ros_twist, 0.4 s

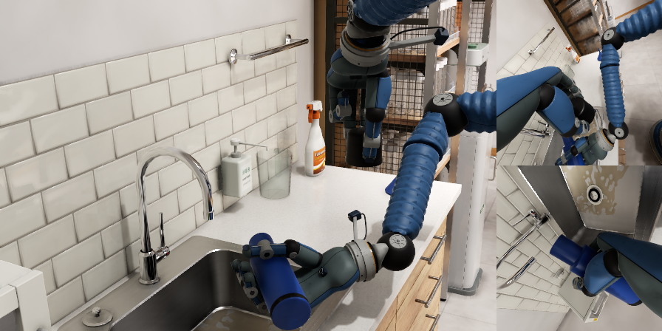R 734 267 167, 61 63 48, 42 24 -87, 9, tips 27 56 196, 37 98 198, 7 83 197, -22 88 192. L 560 80 386, 0 0 -100, -54 84 0, 63, tips 26 -29 198, 42 -118 200, 11 -118 200, -19 -69 89. Camera 174 1207 743, 48 -82 -32, -87 -50 -3

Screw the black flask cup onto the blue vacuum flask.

right_twist: {linear: {x: -0.091, y: -0.087, z: 0.015}, angular: {x: -0.89, y: -0.64, z: -0.14}}
right_gripper: {position: 0.000}
right_thumb: {thumb_x: 0.000, thumb_y: 0.000, thumb_z: 0.000}
right_index: {index_x: 0.000, index_y: 0.000, index_z: 0.000}
right_middle: {middle_x: 0.000, middle_y: 0.000, middle_z: 0.000}
right_ring: {ring_x: 0.000, ring_y: 0.000, ring_z: 0.000}
left_twist: {linear: {x: 0.000, y: 0.000, z: 0.000}, angular: {x: 0.00, y: 0.00, z: 0.00}}
left_gripper: {position: 0.049}
left_thumb: {thumb_x: 0.003, thumb_y: -0.002, thumb_z: -0.002}
left_index: {index_x: 0.000, index_y: 0.000, index_z: 0.000}
left_middle: {middle_x: 0.000, middle_y: 0.000, middle_z: 0.000}
left_ring: {ring_x: 0.000, ring_y: 0.000, ring_z: 0.000}
